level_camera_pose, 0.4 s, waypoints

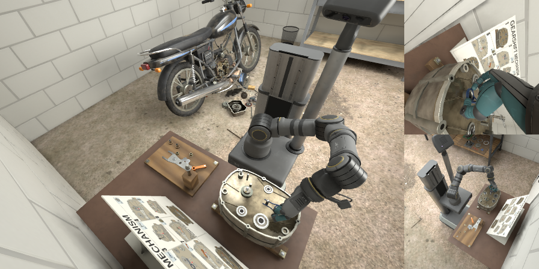R 196 590 225, -25 92 30, -79 -1 -62, 13, tips 14 22 90, 14 57 91, 5 37 53. Base. Camera 695, -4 73 68, 100 6 0
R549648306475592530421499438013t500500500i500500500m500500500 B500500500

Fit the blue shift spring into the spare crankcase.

R549650306475592530421499438000t501508497i501492497
